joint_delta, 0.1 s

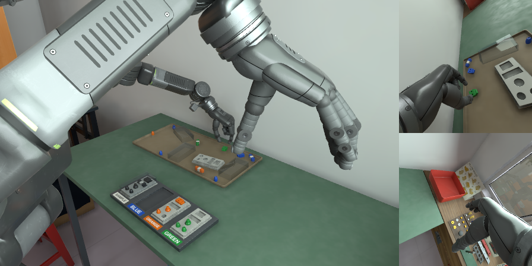R joints 120 32 -78 75 -101 93 -139, 580 -179 472, 0 0 -100, 100 0 0, 96, tips 15 -12 123, 21 106 124, 4 106 125, -13 107 122, -28 104 102. L joints 79 82 -103 62 140 -39 -64, 447 621 52, 4 -1 -100, -96 28 -4, 16, tips 15 -25 124, 15 -68 126, 6 -44 74, -10 -40 66, -21 -39 59. Torso joints 253. Base. Camera 529 -522 661, -14 88 -45, 99 14 -3

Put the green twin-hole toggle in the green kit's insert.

L502504497510489514522504t500504500i500496500m500500500r500500500l500500500 B500500500
